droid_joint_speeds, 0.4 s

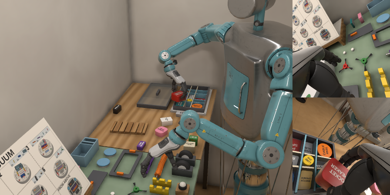R joints -28 77 10 100 110 -83 -117, 243 -438 872, 1 0 -100, -45 90 0, 55, tips 15 12 124, 24 81 126, 7 82 125. L joints 27 25 -19 107 17 -83 25, 524 239 906, 0 0 -100, -100 0 0, 96, tips 15 12 123, 21 -106 124, 4 -106 125. Torso joints 345. Base. Camera 758 1203 1668, -18 -89 -43, -98 21 -3

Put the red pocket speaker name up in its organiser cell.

[-0.79, -0.44, 0.85, 0.36, -0.62, -0.64, -0.78, 0.59, 0.000, 0.000, 0.000, 0.000, 0.000, 0.000, 0.000, 0.000, 0.000, 0.00, 0.00, 0.00, -0.01, 0.00, 0.00, 0.00, 0.00, 0.000, 0.000, 0.000, 0.000, 0.000, 0.000, 0.000, 0.000, 0.000, 0.000, 0.000, 0.000, 0.000]
